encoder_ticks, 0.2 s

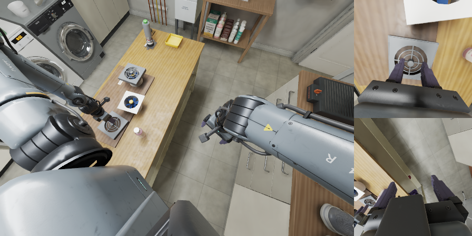R joints 136 -3 -132 112 -34 28 -158, 391 11 350, 0 0 -100, 0 -100 0, 94. L joints 5 109 -90 120 -5 -11 -77, 58 540 103, 0 0 -100, 20 -98 0, 44. Torso joints 708. Base. Camera 198 39 855, 24 24 -94, 72 -70 0
3591,2011,552,3325,1657,2369,255,94,2104,3287,1026,3411,1989,1923,1167,44,708,0,0,2048

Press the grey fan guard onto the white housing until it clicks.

3591,2010,552,3324,1657,2369,255,94,2091,3252,987,3386,2040,1913,1175,44,708,0,0,2048
